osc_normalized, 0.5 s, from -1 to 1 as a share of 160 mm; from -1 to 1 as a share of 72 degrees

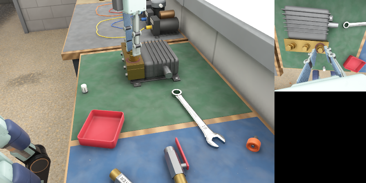R 521 -85 976, -1 0 -100, -4 -100 0, 34. Base. Camera 200 -681 1275, 39 71 -58, 86 -51 -6

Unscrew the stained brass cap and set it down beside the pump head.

[0.000, 0.000, 0.000, -0.002, -0.001, -0.006, 1.00, 0.000, 0.000, 0.000]
